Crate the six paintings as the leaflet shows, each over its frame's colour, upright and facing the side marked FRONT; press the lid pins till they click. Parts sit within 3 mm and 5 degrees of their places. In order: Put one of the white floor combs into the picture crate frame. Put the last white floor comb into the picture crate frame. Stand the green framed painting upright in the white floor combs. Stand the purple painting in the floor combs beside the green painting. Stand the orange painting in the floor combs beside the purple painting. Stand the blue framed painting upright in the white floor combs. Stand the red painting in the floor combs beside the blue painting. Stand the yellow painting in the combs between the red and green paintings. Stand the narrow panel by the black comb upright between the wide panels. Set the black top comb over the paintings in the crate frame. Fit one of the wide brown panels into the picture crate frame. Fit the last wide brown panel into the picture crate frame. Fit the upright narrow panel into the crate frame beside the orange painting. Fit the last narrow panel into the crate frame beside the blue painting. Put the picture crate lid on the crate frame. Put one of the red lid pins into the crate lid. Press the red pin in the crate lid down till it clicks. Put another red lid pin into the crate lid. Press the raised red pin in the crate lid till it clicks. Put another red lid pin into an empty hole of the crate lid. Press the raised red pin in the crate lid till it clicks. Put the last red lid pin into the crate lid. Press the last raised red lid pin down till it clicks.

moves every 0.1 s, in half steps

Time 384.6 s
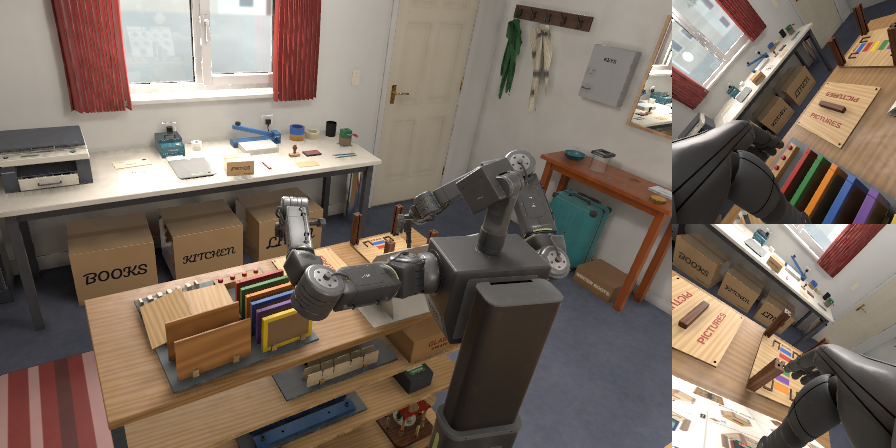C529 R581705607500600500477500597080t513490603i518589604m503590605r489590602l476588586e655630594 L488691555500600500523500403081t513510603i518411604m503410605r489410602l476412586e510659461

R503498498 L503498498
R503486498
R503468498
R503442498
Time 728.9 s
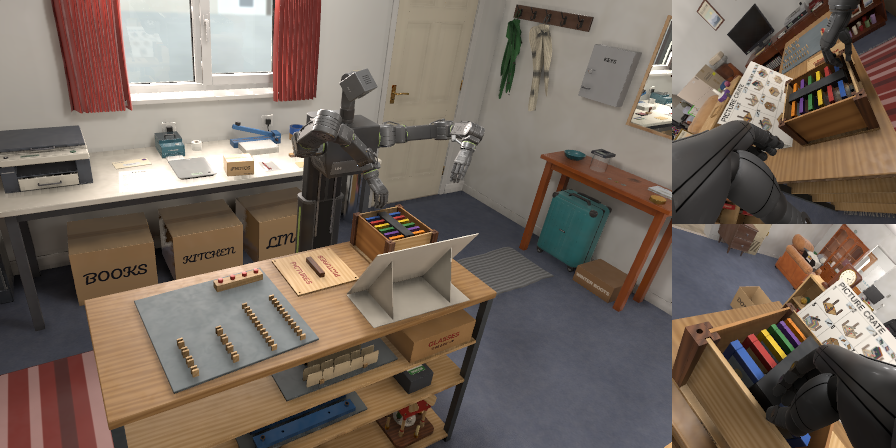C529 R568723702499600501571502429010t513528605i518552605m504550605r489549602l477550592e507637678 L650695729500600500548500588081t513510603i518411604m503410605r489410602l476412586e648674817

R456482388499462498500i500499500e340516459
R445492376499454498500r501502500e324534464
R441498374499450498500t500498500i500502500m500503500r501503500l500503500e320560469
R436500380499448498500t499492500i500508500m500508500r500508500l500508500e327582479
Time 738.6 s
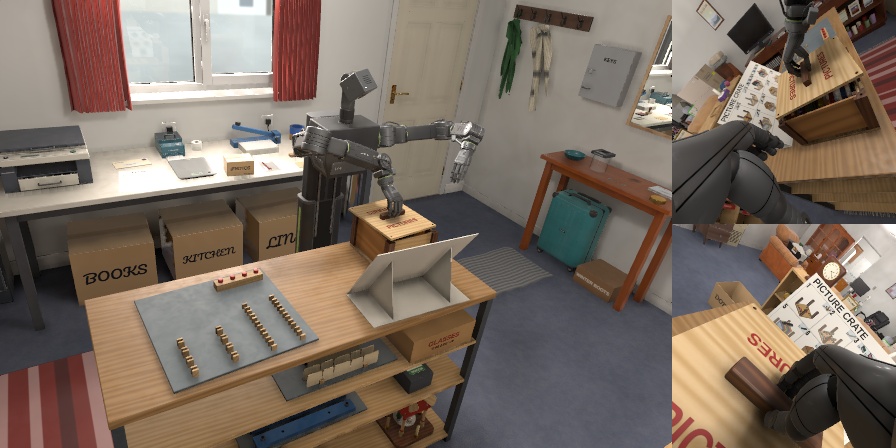C529 R581718678499600499561500421017t513524605i517553605m504553605r489553602l477551592e499649669 L650695729500600500548500588081t513510603i518411604m503410605r489410602l476412586e648674818

R538520525499526498500e575484527
R521524515e550488522
R507518507e526492514
Re512494507
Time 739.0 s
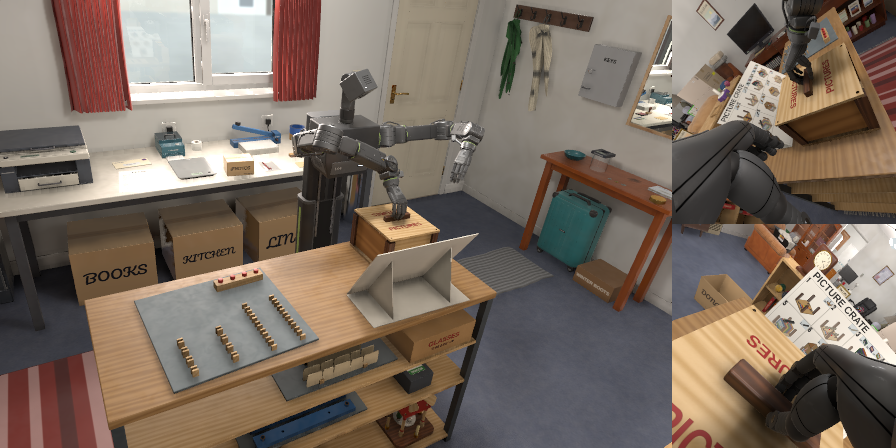C529 R586722680500600499554499416017t511524605i517554606m504553605r489553602l477551592e509647672 L650695729500600500548500588081t513510603i518411604m503410605r489410602l476412586e648674818

Rt502520493i500486495m500496498r501497499
hold
hold
hold
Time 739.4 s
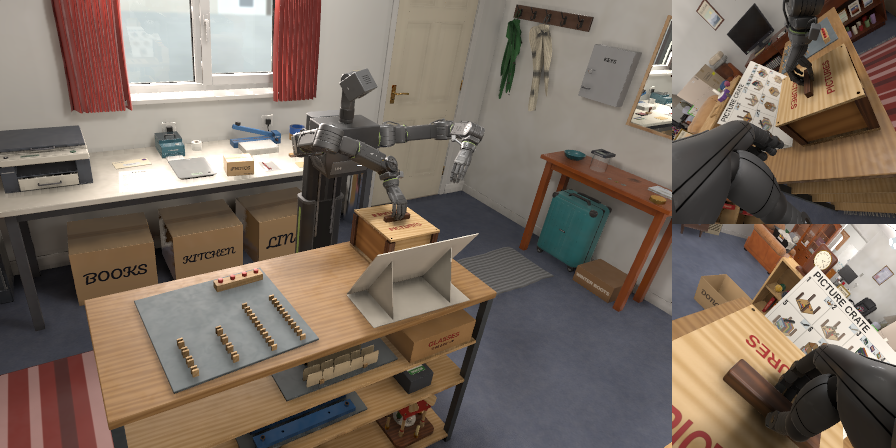C529 R586722680500600499554499416017t511524605i518553606m504554605r490553602l477551592e510647672 L650695729500600500548500588081t513510603i518411604m503410605r489410602l476412586e648674818

hold
hold
R494498499
Rt503520493
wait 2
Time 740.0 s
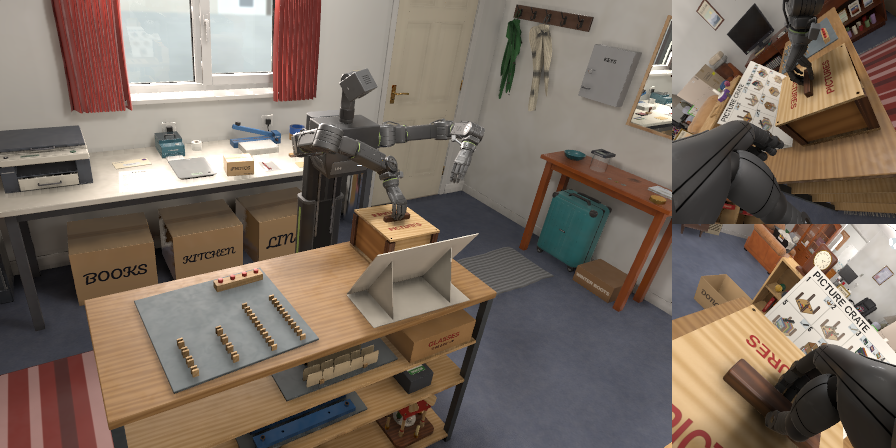C529 R585722680500600499554499416017t512524605i518553606m504554605r490553602l477551592e509647672 L650695729500600500548500588081t513510603i518411604m503410605r489410602l476412586e648674818

hold
R492500503502500496500
R491502504504498495500
R491504504504498495500
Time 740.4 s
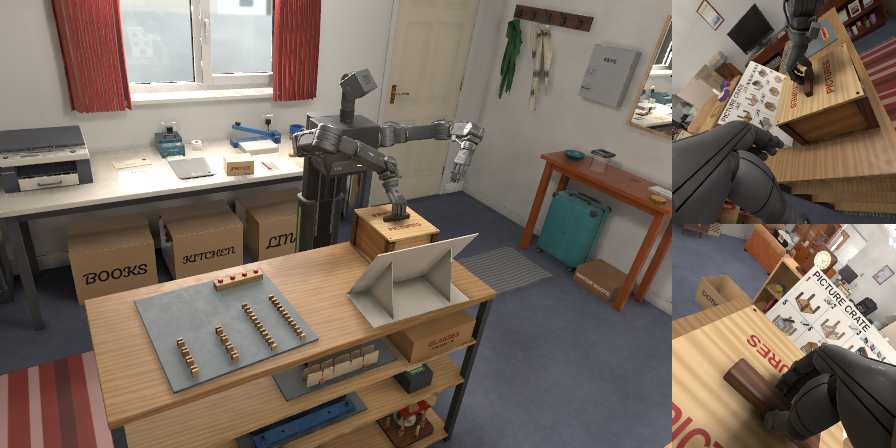C529 R585722680501600499554499416017t512524605i518553606m504554605r490553602l477551592e508647672 L650695729500600500548500588081t513510603i518411604m503410605r489410602l476412586e648674818

R492506503
R495508503
R497508502
Rt503521493m500496499r500498499
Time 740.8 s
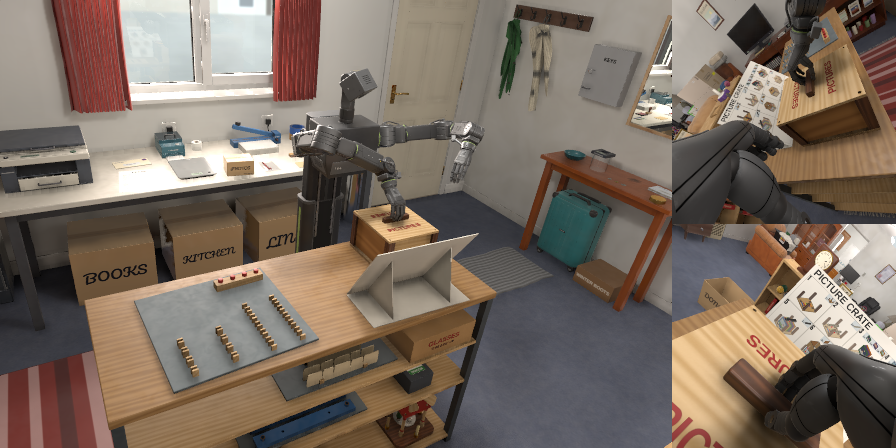C529 R585723680502600501555499416017t512524605i518553606m504554605r490553602l477551592e508648671 L650695729500600500548500588081t513510603i518411604m503410605r489410602l476412586e648674818

hold
hold
R497496502
R497492502
hold
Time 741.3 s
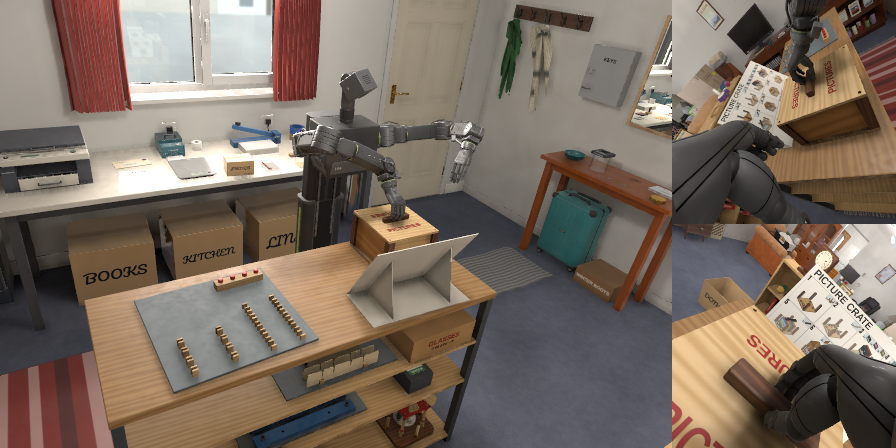C529 R585723680502600501555499416017t512524605i518553606m503554605r490553602l477551592e508648671 L650695729500600500548500588081t513510603i518411604m503410605r489410602l476412586e648674818

R497496499
R497498499500498500500
R497500499t504520493
R498502501
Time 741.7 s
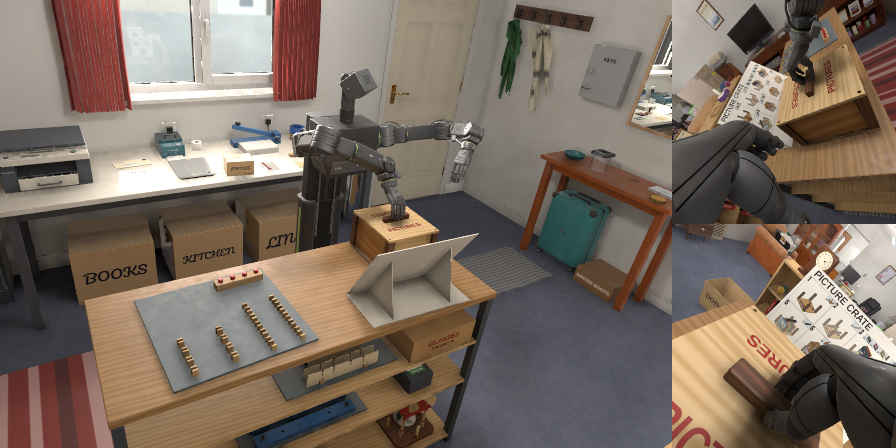C529 R585723680502600501555499417017t513524605i518553606m503553605r490553602l477551592e507648671 L650695729500600500548500588081t513510603i518411604m503410605r489410602l476412586e648674818

R498504501
R497506502
R497506502
hold
hold
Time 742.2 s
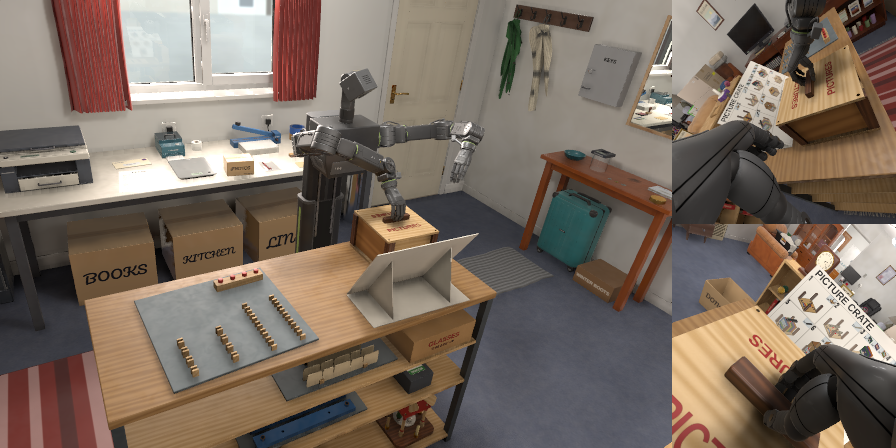C529 R585723680502600501555499417017t514524605i518554605m503553605r490552602l477551592e508649671 L650695729500600500548500588081t513510603i518411604m503410605r489410602l476412586e648674818

Rt502520493i499485494r500499500
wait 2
R496498501
R496494501
R496494501499496498500
R496496501499492498500
R496498501
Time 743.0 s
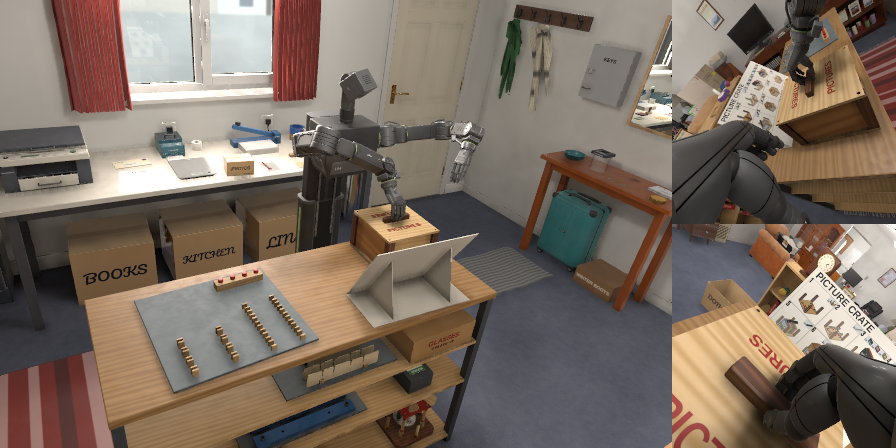C529 R585723680502600500557499418017t514524605i518554605m503553605r490552602l477551592e507649671 L650695729500600500548500588081t513510603i518411604m503410605r489410602l476412586e648674818

R496500501
R496502501502498499500
R496504501
R496506501
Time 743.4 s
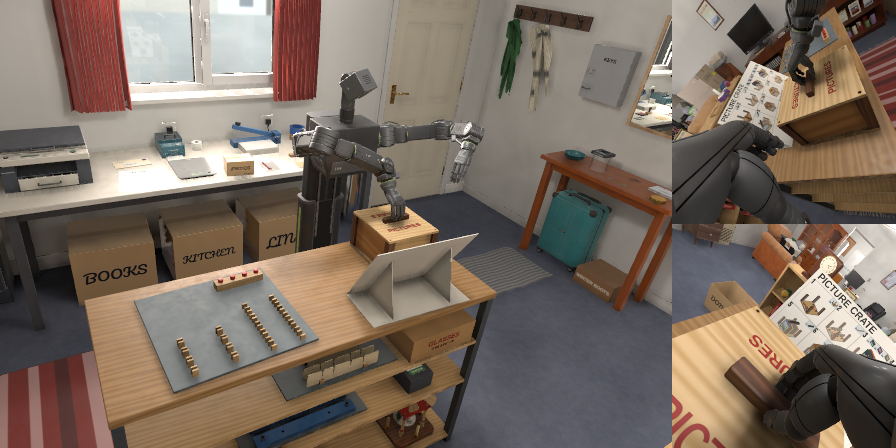C529 R584723680502600501558499419017t514524605i518554605m503553605r490552602l477551592e506649670 L650695729500600500548500588081t513510603i518411604m503410605r489410602l476412586e648674818

R497506502
hold
hold
R497500499
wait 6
Rt501520493
R497500502t501519494m500497499r500499500
R497502502t500509498i500493498m500499500
Rt501500500i500501500m500501500r500501500
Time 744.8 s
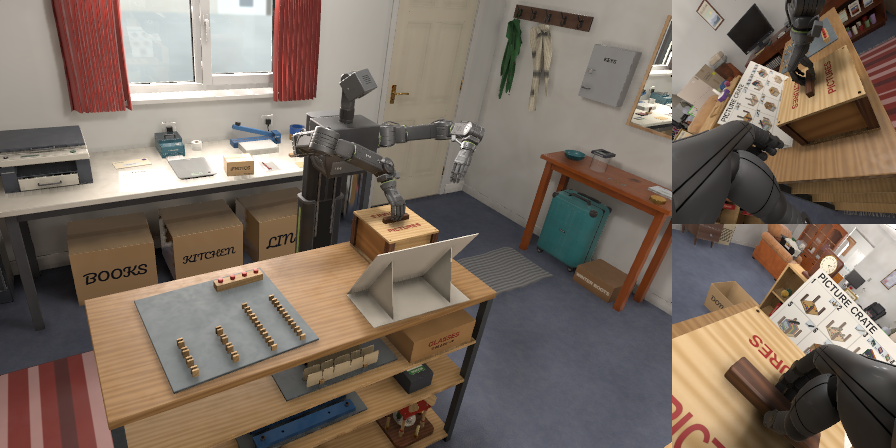C529 R585723680503600501558499419018t513523605i518554605m503553605r490552602l477551592e506649670 L650695729500600500548500588081t513510603i518411604m503410605r489410602l476412586e648674818

Rt500499500l500501500
Rt500499500i500502500m500502500r500502500l500502500
Rt500498500i500502500m500502500r500503500l500503500
Rt500497500i500503500m500503500r500504500l500504500
Rt500493500i500507500m500507500r500508500l500510500
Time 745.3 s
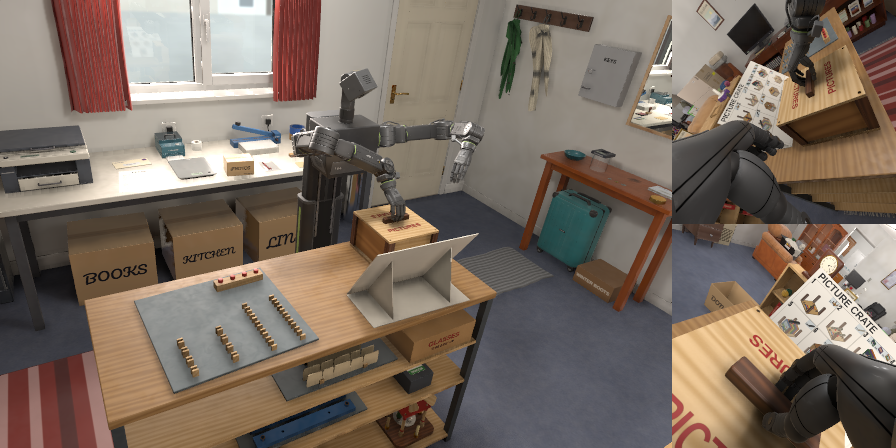C529 R584723680503600501558499419023t513521605i518557606m503556605r490556602l477554592e506649670 L650695729500600500548500588081t513510603i518411604m503410605r489410602l476412586e648674818

Rt500494500i500505500r500507500l500511500
Rt499496500
hold
Rr500501500
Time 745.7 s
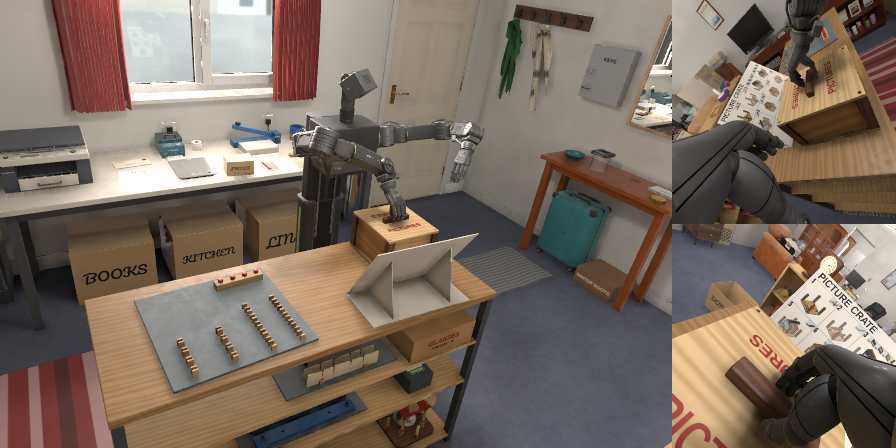C529 R584723680503600501558499419034t513515605i518562606m503562605r490563602l477564592e506649670 L650695729500600500548500588081t513510603i518411604m503410605r489410602l476412586e648674818

hold
R497494499t500501500
R496482501
R484468494
R465460487
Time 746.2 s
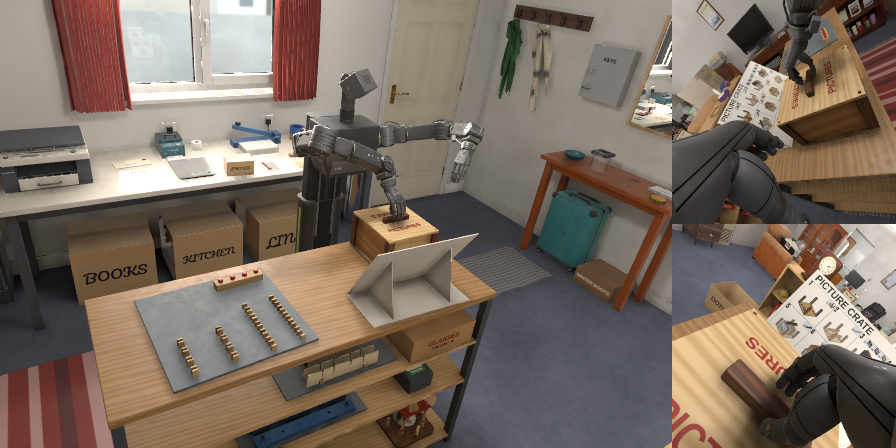C529 R584720680503600501558499419033t513516605i518562606m503562605r490563602l477564592e505648670 L650695729500600500548500588081t513510603i518411604m503410605r489410602l476412586e648674818

R438462474498498501500
R408474457e394482491
R386486446e370492492
R372494440500498500500t500502500i500499500l500499500e352504496
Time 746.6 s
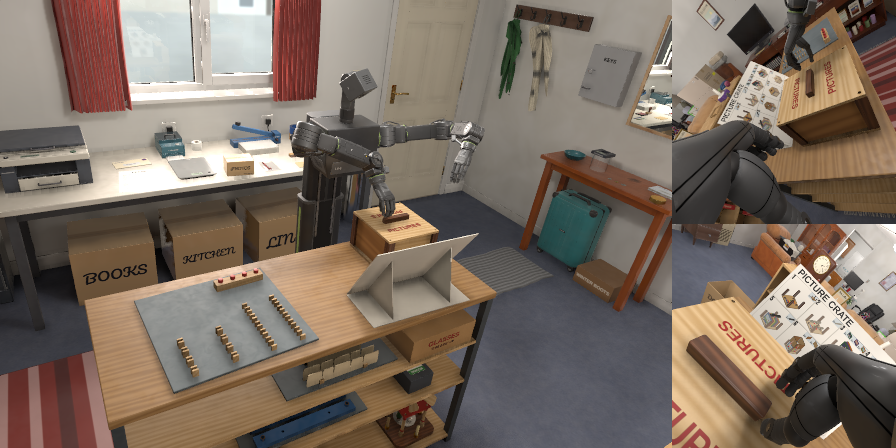C529 R570716673502600500559499419033t513516605i518562606m503562605r490563602l477564592e490646669 L650695729500600500548500588081t513510603i518411604m503410605r489410602l476412586e648674818

R367498439i500498500m500498500r500498500l500498500e343516505
R365500440501498502500e340526514
R364502438l500499500
R364502438499498503500e335564533
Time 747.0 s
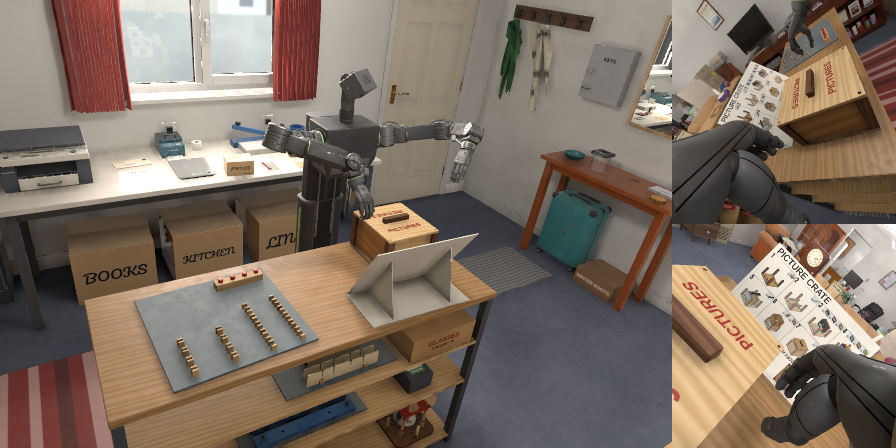C529 R549715663502600501560499420030t513518605i518560606m503561605r490561602l477563592e464650670 L650695729500600500548500588081t513510603i518411604m503410605r489410602l476412586e648674818

R364504438e342584543
R363504437499498503500e351592557
R363506437
R363508437498498501500
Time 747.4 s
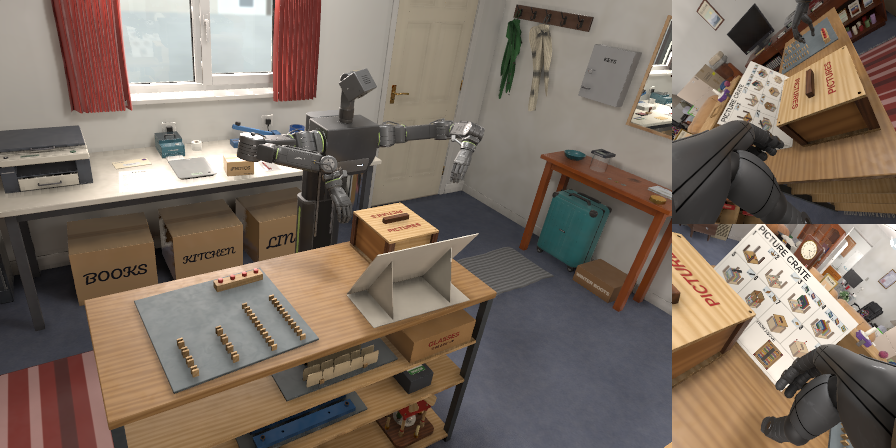C529 R527715653502600501561500421030t513518605i518560606m503560605r490561602l477563592e439664678 L649695729500600500548500588081t513510603i518411604m503410605r489410602l476412586e648674818

R364510438
R364512438498498501500
R364516438499498503500
R364520438
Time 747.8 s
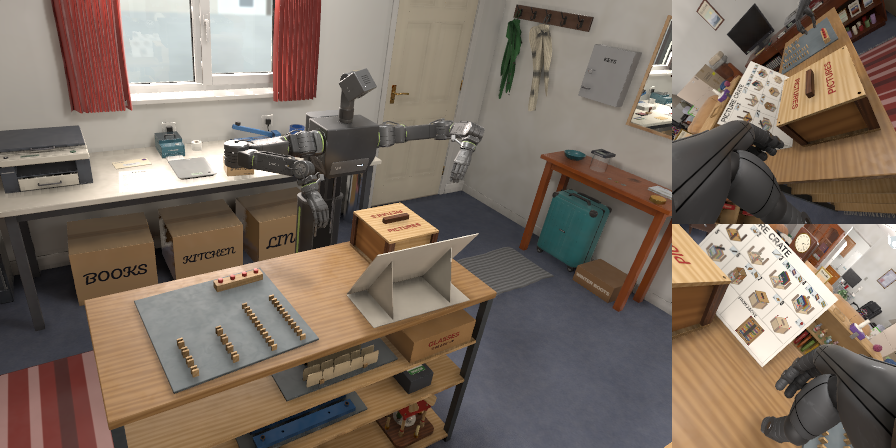C529 R506717643502600500562499421030t513518605i518560606m503560605r490561602l477563592e424677692 L649695729500600500548500588081t513510603i518411604m503410605r489410602l476412586e648674817

R366524437499498503500
R367528439e467550560
R368532440499498503500e475542550
R370536439e481536541
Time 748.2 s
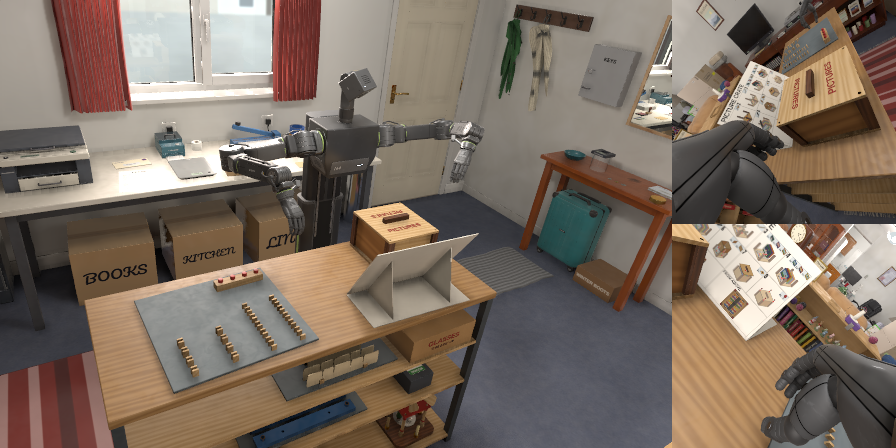C529 R485721633501600501563500422030t513518605i518560606m503560605r490561602l477563592e417685702 L649695729500600500548500588081t513510603i518411604m503410605r489410602l476412586e648674817

R372544440498498501500e488526529
R374550442498498501500e493518519
R381564446
R391576450498498504500
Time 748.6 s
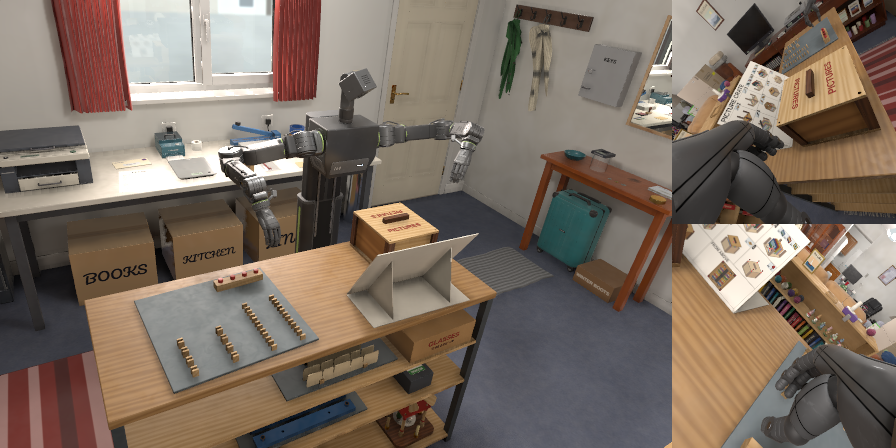C529 R465730623501600501564500423030t513518605i518560606m503560605r490561602l477563592e416689706 L649695729500600500548500588081t513510603i518411604m503410605r489410602l476412586e648674817

R412590460e502484492
R434598472e505476482
R457592482e506470480
R477578491498500501500e509478477
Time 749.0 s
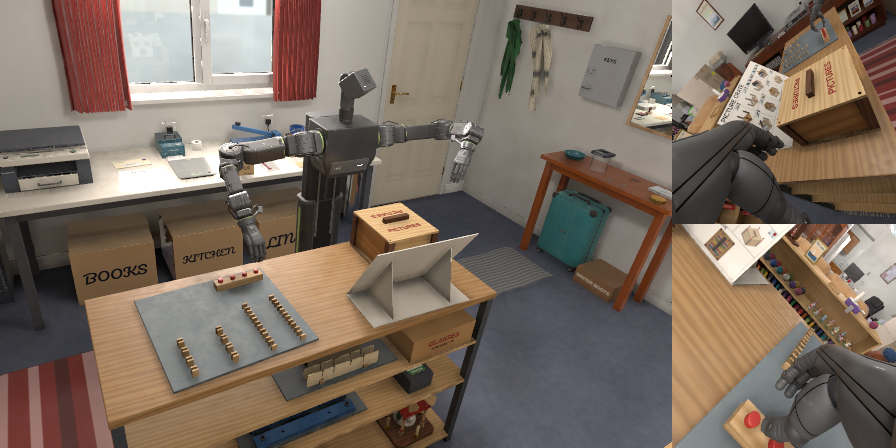C529 R455744619500600500564500423030t513518605i518560606m503560605r490561602l477563592e416686705 L649695729500600500548500588081t513510603i518411604m503410605r489410602l476412586e648674817

R491554497e506484484
R496532501
hold
hold
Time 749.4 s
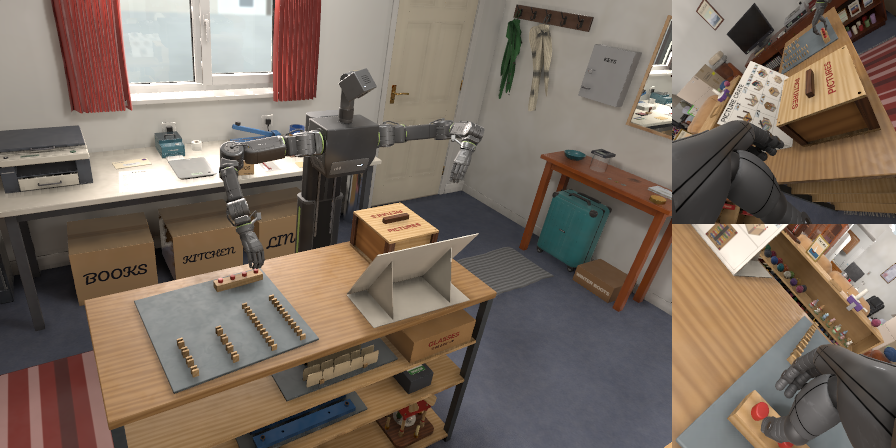C529 R454749618500600500564500423030t513518605i518560606m503560605r490561602l477563592e417684703 L649695729500600500548500588081t513510603i518411604m503410605r489410602l476412586e648674817

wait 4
R503502501
hold
R504502502
hold
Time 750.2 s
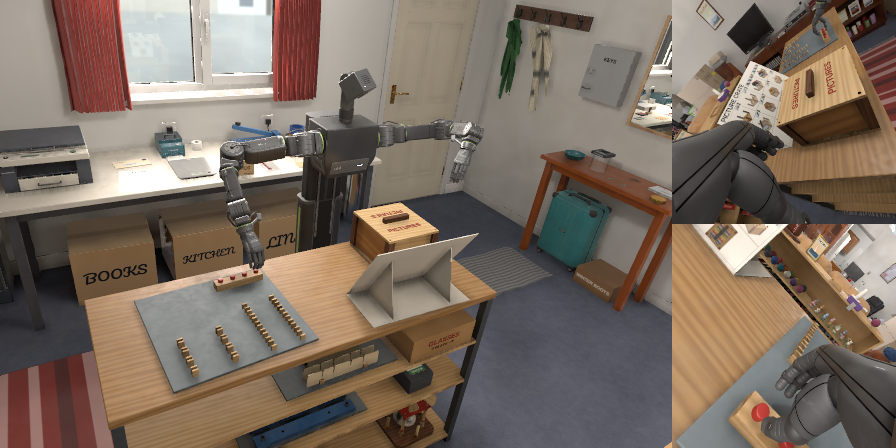C529 R454750618500600500564500423030t513518605i518560606m503560605r490561602l477563592e417684702 L649695729500600500548500588081t513510603i518411604m503410605r489410602l476412586e648674817

R501500502
hold
hold
R499510503
R498520504
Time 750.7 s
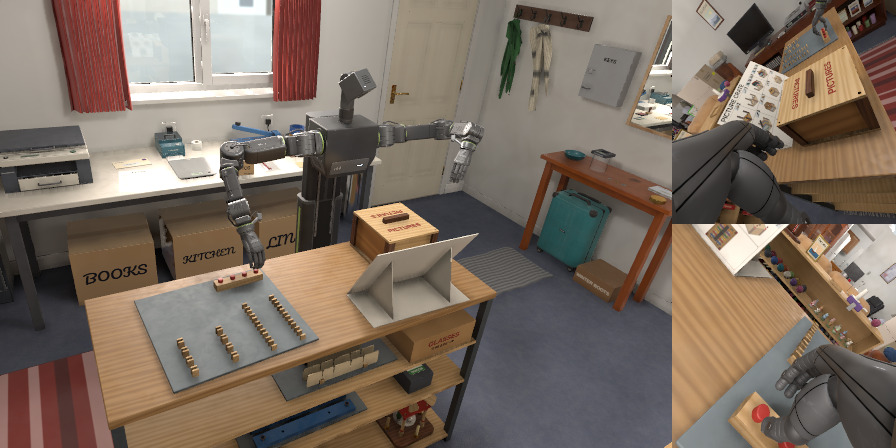C529 R454750618500600500564500423030t513518605i518560606m503560605r490561602l477563592e417684702 L649695729500600500548500588081t513510603i518411604m503410605r489410602l476412586e648674817

R497532507
R499536506
R498534504e504492488
R499528503e505490490
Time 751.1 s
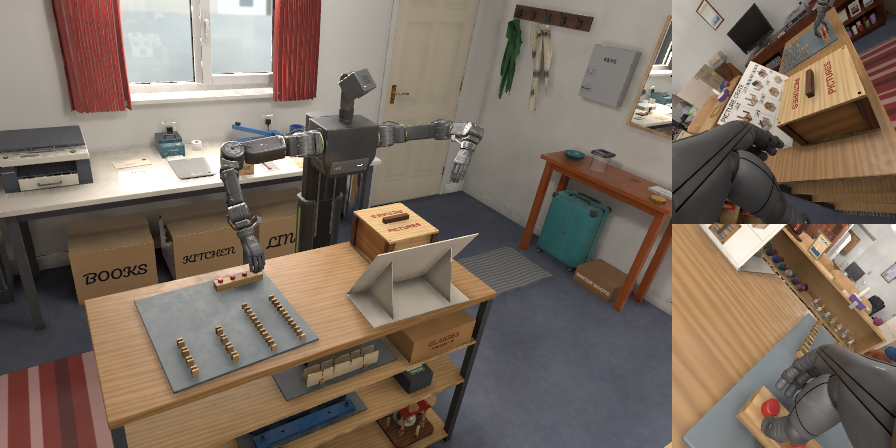C529 R454754619500600500564500423030t513518605i518560606m503560605r490561602l477563592e418684701 L649695729500600500548500588081t513510603i518411604m503410605r489410602l476412586e648674817

hold
hold
hold
Rt500504500i500496500m500497500r500498500l500497500
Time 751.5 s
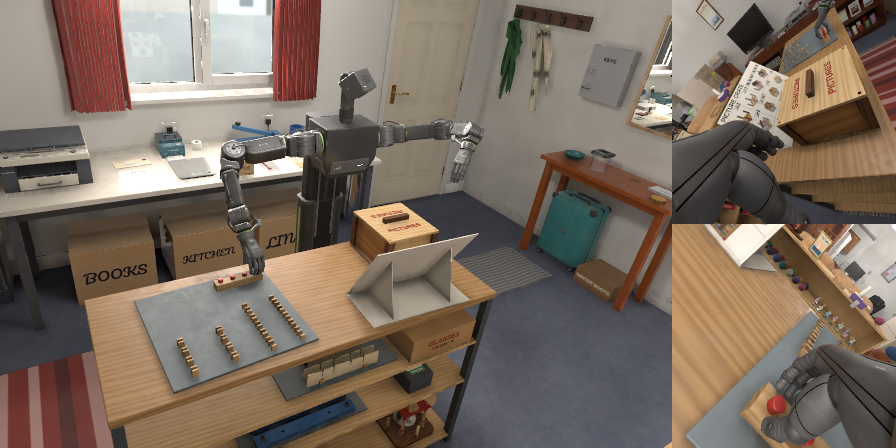C529 R454757619500600500564500423030t513518605i518560606m503560605r490561602l477563592e419683700 L649695729500600500548500588081t513510603i518411604m503410605r489410602l476412586e648674817

Rt500506500i500494500m500495500r500495500l500495500
R500504500t500506500i500494500m500495500l500495500
Rt500506500i500494500m500495500r500495500l500495500
Rt500506500i500494500m500495500r500495500l500495500
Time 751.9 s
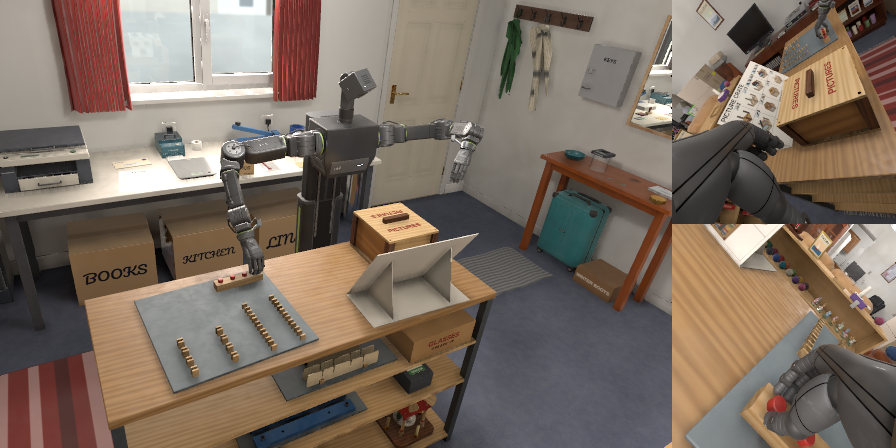C529 R454757619500600500564500423018t513524605i518554606m503555605r490556602l477557592e419683700 L649695729500600500548500588081t513510603i518411604m503410605r489410602l476412586e648674817

Rt500505500i500494500m500495500r500495500l500495500
Rm500495500r500495500l500495500
Ri500497499m500499500r500495500l500495500
Rt500509497i499495498m500499499r500493500l500494500
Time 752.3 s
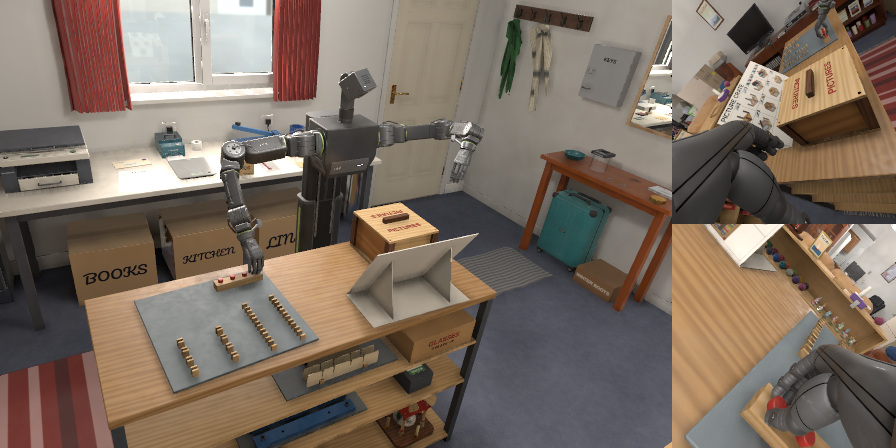C529 R454757619500600500564500423012t513526606i518550606m503551606r490550602l477551592e419683700 L649695729500600500548500588081t513510603i518411604m503410605r489410602l476412586e648674817

Rt501515495i499493497m500498498
Rt502518493i499491497m500496498
Rt502516494
Ri500490497
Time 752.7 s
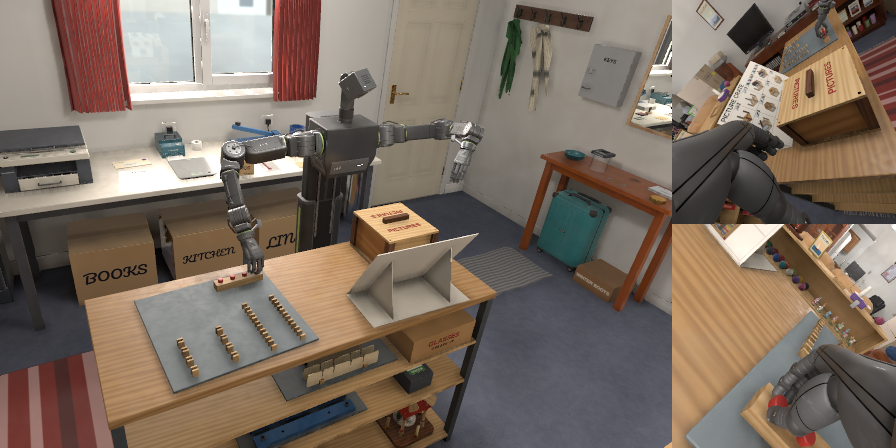C529 R454757619500600500564500423010t513529604i518551606m503552605r490545602l477547592e419683700 L649695729500600500548500588081t513510603i518411604m503410605r489410602l476412586e648674817

Rt501514495m501495498
Ri499489496
hold
hold
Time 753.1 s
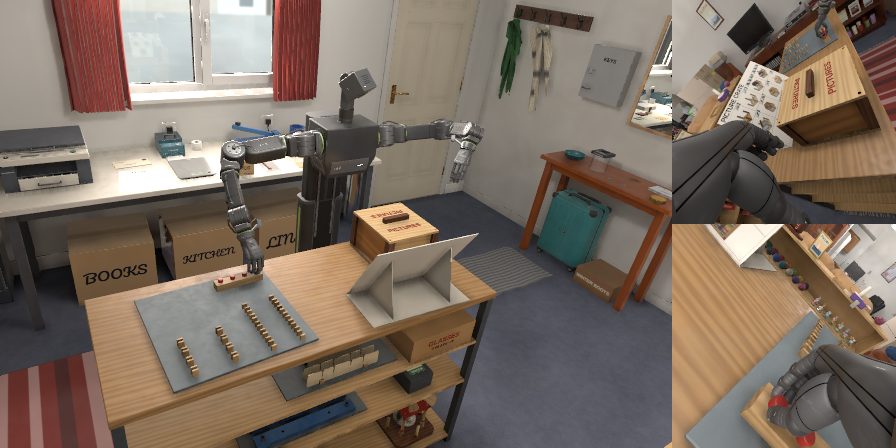C529 R454757619500600500564500423010t513529604i518550606m503552605r490544602l477547592e419683700 L649695729500600500548500588081t513510603i518411604m503410605r489410602l476412586e648674817

R498486501
R499468503
R505438504
R514414507500502500500
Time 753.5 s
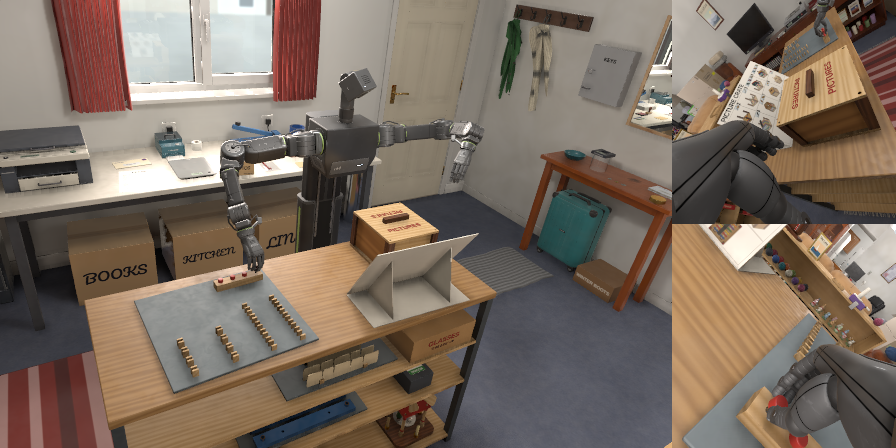C529 R455752619500600500564500423010t512529604i518550606m503552605r490544602l477547592e418683701 L649695729500600500548500588081t513510603i518411604m503410605r489410602l476412586e648674817

R532396513500506500500
R550390518500508500500
R573394524500510500500
R592404531500514500500
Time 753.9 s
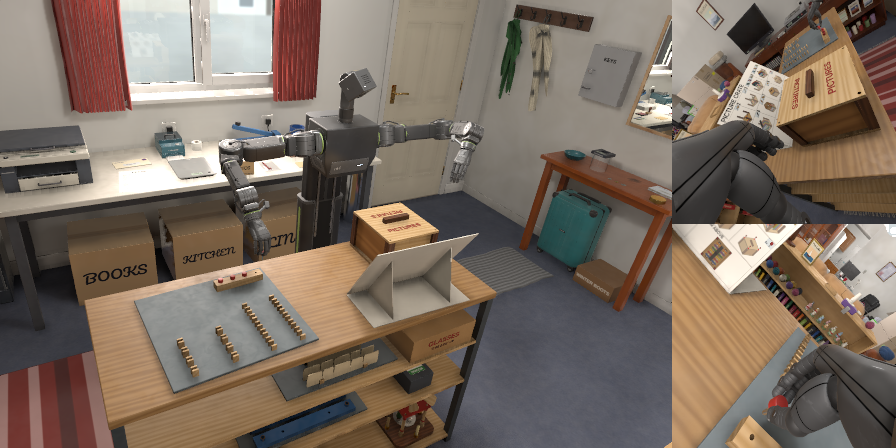C529 R462736621500600500561500421010t512529604i518550606m503552605r490544602l477547592e416683705 L649695729500600500548500588081t513510603i518411604m503410605r489410602l476412586e648674817

R608418534499514498500
R618428538499516498500
R624438541499514498500
R628446543499514498500
